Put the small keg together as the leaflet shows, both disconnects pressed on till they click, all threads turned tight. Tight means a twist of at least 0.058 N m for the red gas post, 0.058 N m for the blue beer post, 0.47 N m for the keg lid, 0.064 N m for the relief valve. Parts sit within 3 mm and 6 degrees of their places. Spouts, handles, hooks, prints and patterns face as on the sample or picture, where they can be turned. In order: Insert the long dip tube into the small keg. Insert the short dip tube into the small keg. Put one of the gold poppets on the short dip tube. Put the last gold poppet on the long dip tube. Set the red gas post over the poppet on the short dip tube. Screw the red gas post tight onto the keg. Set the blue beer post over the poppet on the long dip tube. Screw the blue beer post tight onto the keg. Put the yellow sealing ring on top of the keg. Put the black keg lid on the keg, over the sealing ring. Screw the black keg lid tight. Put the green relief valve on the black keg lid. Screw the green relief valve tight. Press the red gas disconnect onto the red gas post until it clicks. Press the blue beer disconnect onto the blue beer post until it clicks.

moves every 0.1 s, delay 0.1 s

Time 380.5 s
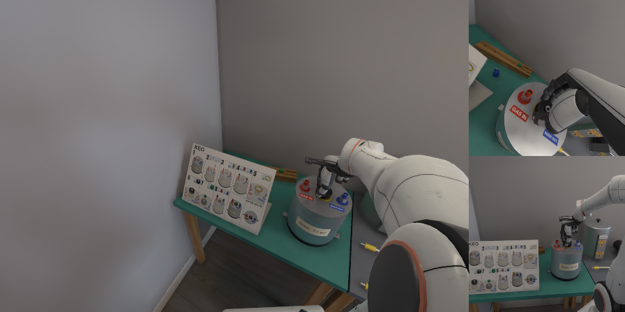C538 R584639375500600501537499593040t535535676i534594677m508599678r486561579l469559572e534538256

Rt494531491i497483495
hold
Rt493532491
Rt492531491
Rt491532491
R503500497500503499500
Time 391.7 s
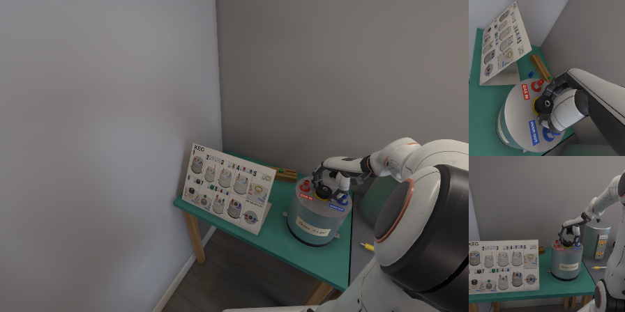C538 R587640372499600501464499593047t522540676i534609678m508607678r486557587l470557579e543539268

Ri498481497m500481495r500501496l500501497
hold
R499500498500501499500t503535488r500501496l500501497
R499500498500506499500
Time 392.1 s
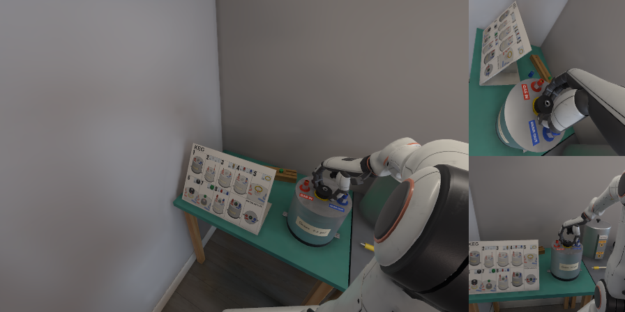C538 R587640372499600501465499594047t522540676i534609678m508607678r486558584l469558576e543539268

R499500498499512500500r500501497l500501497
R499500498499514500500
R500500498500515499500i497481497m499479494r499502498
R500500498500515499500
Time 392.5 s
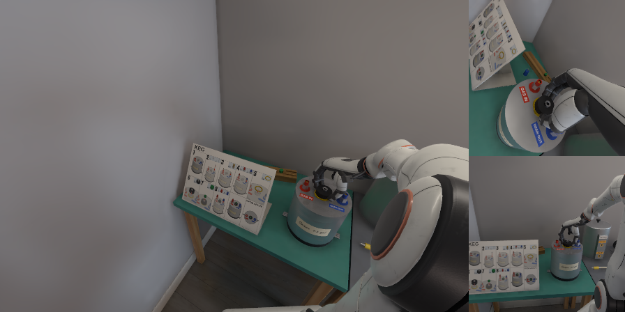C538 R586640372499600501483499598046t514541675i535607678m510608678r486559580l469560573e539538264

R501500498499515499500
R502500498499516499500
R502499498500516499500t514536488i496482497m499477494r500501499
R503499498500513499500
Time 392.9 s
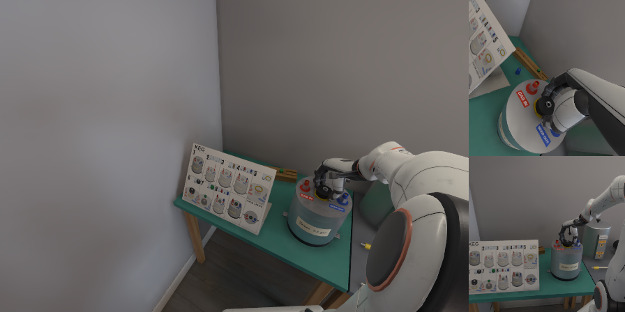C538 R585640372499600501501499600045t508542675i536606678m510609678r486560580l469560572e536538260

R503499498499510499500
R501499498499508499500
R501499498499507499500
R501500497499507499500
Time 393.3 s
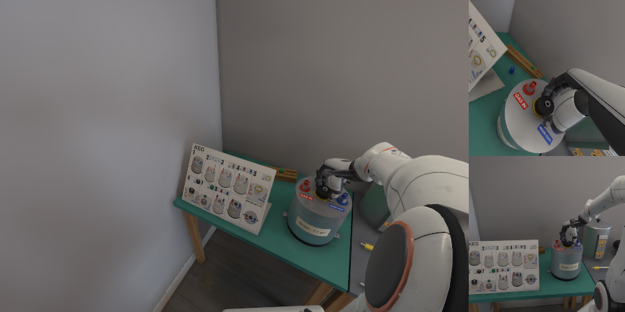C538 R585640372499600501511499599044t508542674i536606678m510608678r486561579l469560572e535538258

R501500497499508499500
R500500497499512499500
R500499497499514499500
R500499497499512499500
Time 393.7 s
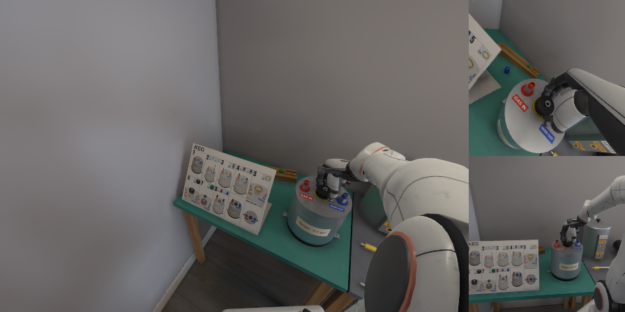C538 R585640372500600501523499597043t505544674i537606678m510608678r486561579l469560572e533538256

R501499497499510499500
R501499497499508500500
R501499497499508500500
R501499497499509499500t523534489i495482496m498477493
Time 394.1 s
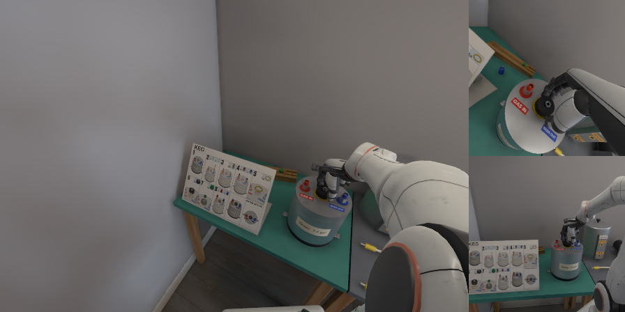C538 R585641372500600501530499595042t503544673i537606678m510608678r486561579l469560572e533539255

R501499496499509499500
R498499497499508500500t521533489i496480496m499481494
R497499498499507500500
R497499498499507500500
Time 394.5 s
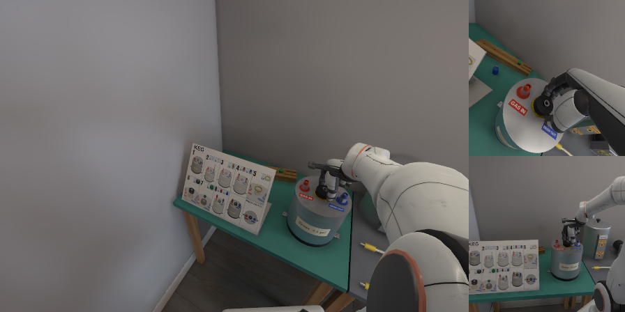C538 R585641372500600501539499592040t505545673i537607678m509605678r486561579l469560572e532539254

R497499498499507500500
R497499498499507500500
R497499498499508500500
R496499498499512500500t523531490i494479495
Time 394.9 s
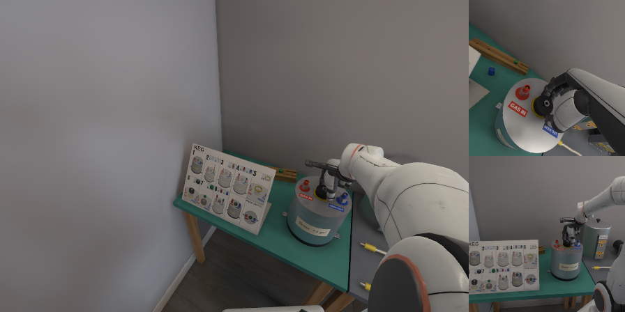C538 R585641372500600501545499589039t504546673i537607678m509605678r486561579l469560572e532539253

R496499498499514500500
R496499498499512500500
R496498498499510500500t521530490i495481496m499481494
R494498499499508500500
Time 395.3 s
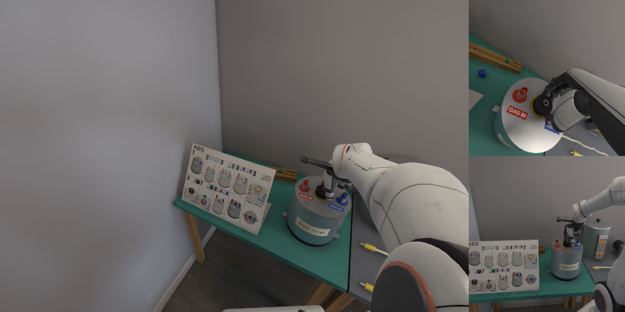C538 R585641371500600501557499582035t504549673i535608678m509601677r486561579l469560572e532539253

R494498500499507500500
R494498500499506500500
R494498500499507500500
R494498500499511500500
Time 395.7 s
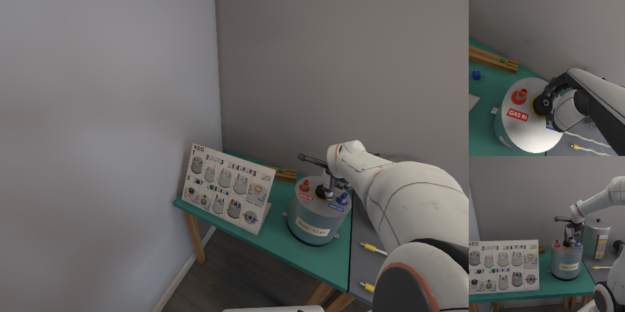C538 R585641371500600501564499577033t502550672i536607678m508601677r486561579l469560572e533539253

R494498500499514500500
R494497500499512500500
R493497501499508500500t522527492i496478496m500483495
R493497501500507500500
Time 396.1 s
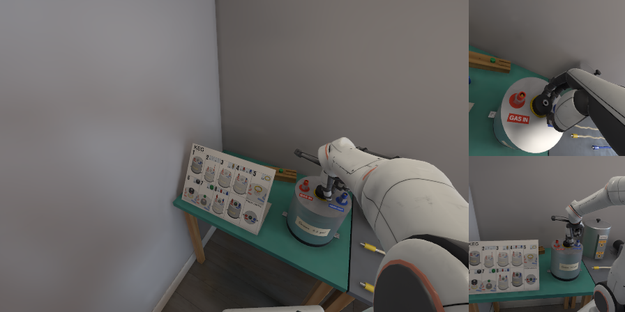C538 R585641371500600500574500567029t502553671i536608678m508599676r486561579l469560572e533539254

R493497502500506500500
R493497503499506500500t522526492i496477496m500484495
R493497503499507500500
R492497503500510500500
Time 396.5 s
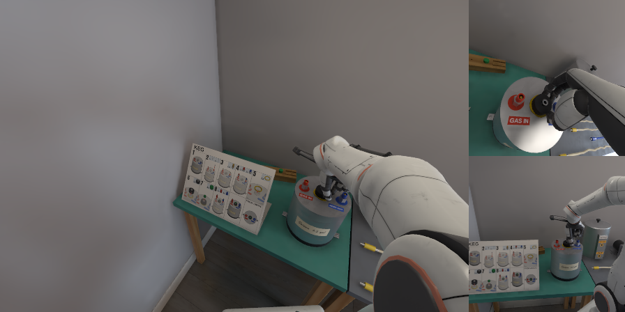C538 R585641371500600500579500562027t501555671i536607678m509598676r486561579l469560572e534539255

R492497504500513500500t522526491i495476495m499483495
R492497504499514500500
R492497504499513500500
R492497504500508500500
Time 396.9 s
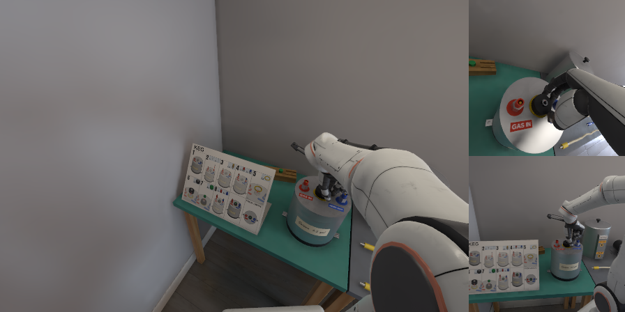C538 R585641371501600500589499545022t500558670i537606678m508596677r486561579l469560572e535538258

hold
hold
R499499500500500500500
Rt524524493i495476495m500484495
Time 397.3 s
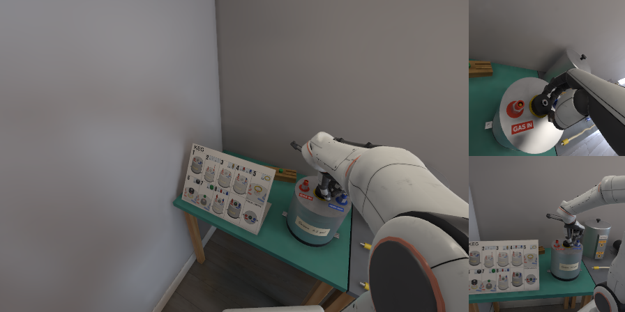C538 R586642370501600501590499544020t501558670i536605678m508593676r486561579l469560572e535538258

R496499502
hold
Rt520524492i496475495m500490497
Rt517520493i496477495m501492497r500500501
Rt516500501i497487498m501503500r500499502l501500503
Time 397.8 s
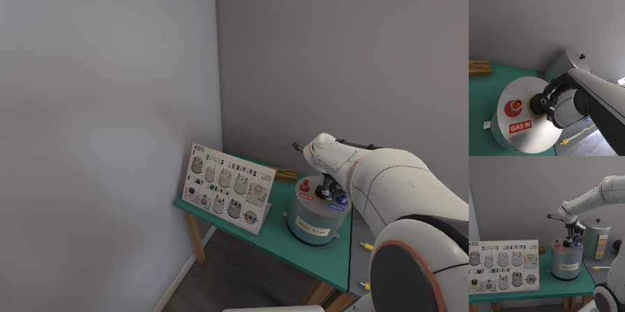C538 R586641370501600501590499543016t504560671i536605679m508588675r486561579l469560572e535538258

Rt513476505i498500499m501516502r500497509l502496507
Rt511466505i498505499m501519502r500498507l501496510
Rt513463504i499506499m501519502r500498510
Rt513476501i500504500m500509501l500499505
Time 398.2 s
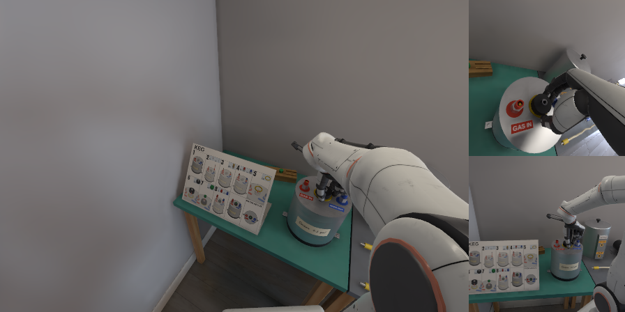C538 R585641371501600501590499543060t515528676i533610678m509607677r486558589l470556582e536538258

Rt507493501m500503501r500499504
Rt503502500r500500502
Rt499505500i500499500l500500501
Ri500498500
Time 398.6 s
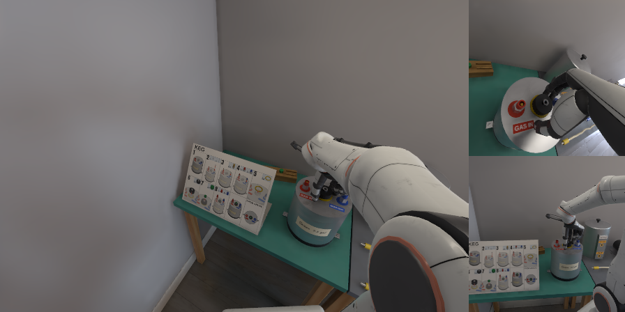C538 R585641371501600501590499543068t522522676i534611678m509611678r486557593l469555584e536538259

hold
hold
R498487505499501500500
R497476510499502501500
R498472510
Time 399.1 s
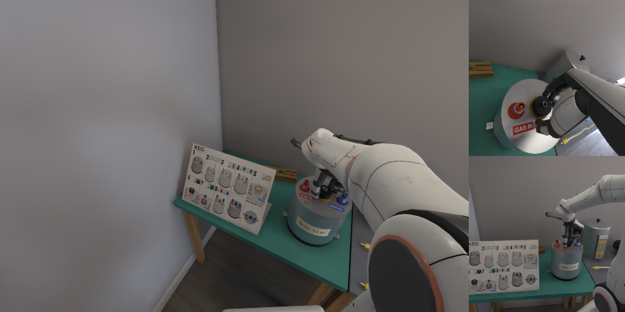C538 R585638372501600500591499542067t522523676i534610678m509610678r486557593l469555585e536538259

R500476506
R500485502
hold
hold
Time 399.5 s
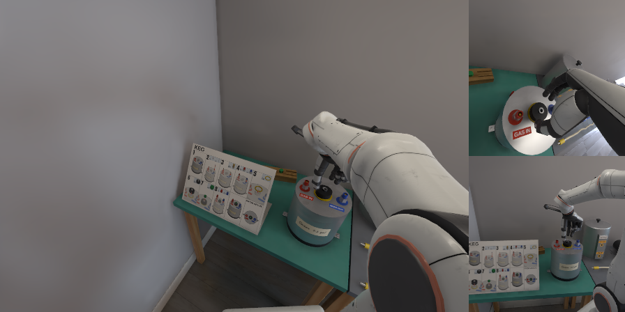C538 R584630375500600500591500542067t522523676i534610678m509610678r486557593l469555585e536538259

hold
hold
R501500500
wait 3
R500500499
hold
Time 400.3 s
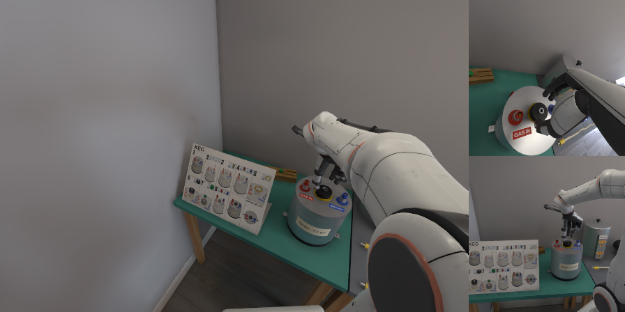C538 R584630375500600500591500542067t522523676i534610678m509610678r486557593l469555585e536538259

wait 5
Rt500499501i500502501m500499499
Rt499491502i497511502m499485493
Rt499478502i493525502m498463471
Rt500473500i491527499m499455444
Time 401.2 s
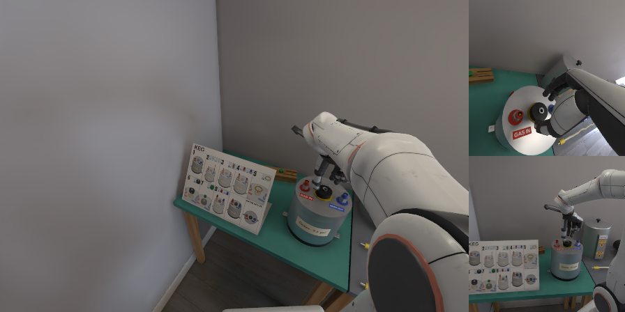C538 R584630375500600500591500542071t521517678i532618680m508600673r486557593l469555585e536538259

Rt501472497i492521497m500472445
Ri494514496m502489464
Rm501499484
Ri499504499m501499492
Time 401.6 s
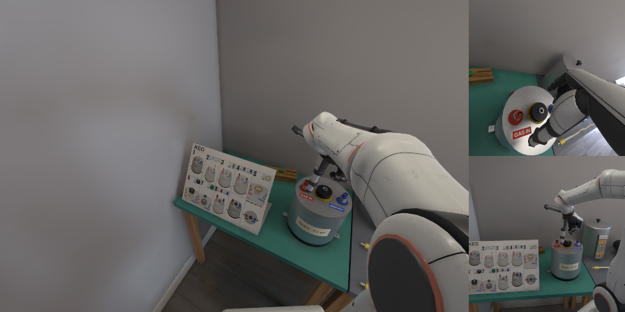C538 R584630375500600500591500542096t522487676i523645678m508563614r486557593l469555585e536538259

Rm500500495
hold
R500491500t500509501i500496501
R500478500500498500500t500515501i500491501
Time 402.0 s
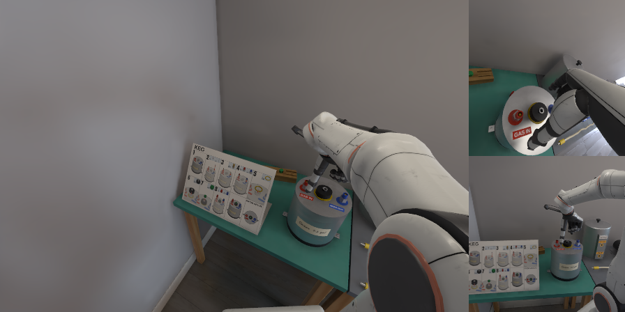C538 R584630375500600500591500542098t522485675i522646677m509562606r486557593l469555585e536538259

R499464501500497500500t500515501i500488501
R498455502500496500500t500512500i500490500
R496449505500495500500t499512500i499491499
R494448508500494500500t499513500i499490500
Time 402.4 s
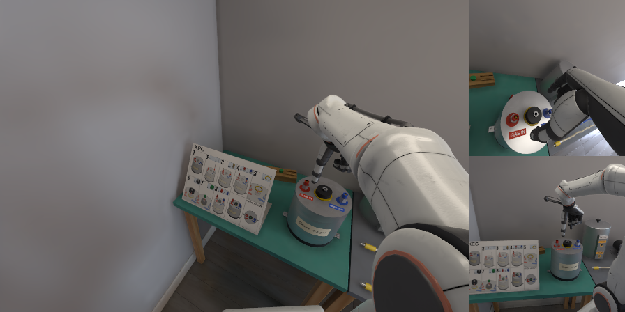C538 R584613376500600500589500546073t522503677i522632679m509562606r486557593l469555585e535538255

R490452514499494501500t500512500i500490500
R486454520499495501500t500510500i500489500
R480464528500495500500t500509500i500490500
R474475536500494500500t500509500i500489500
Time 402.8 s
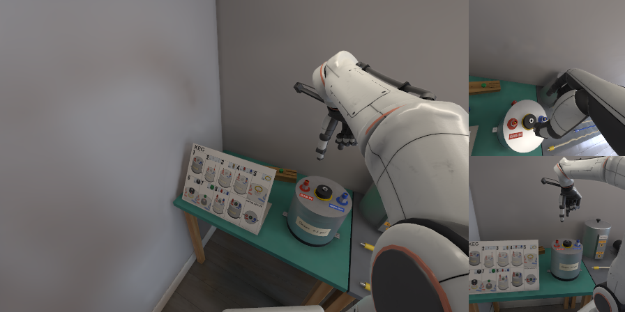C538 R578592383500600500585500553051t521518677i521618678m509562606r486557593l469555585e536538261

R472487541500494500500t500509500i500488500
R473496544500495500500t500509500i500488500
R476500546501495501500t500509500i500489500
R480501550501494501500t500503500i500494500
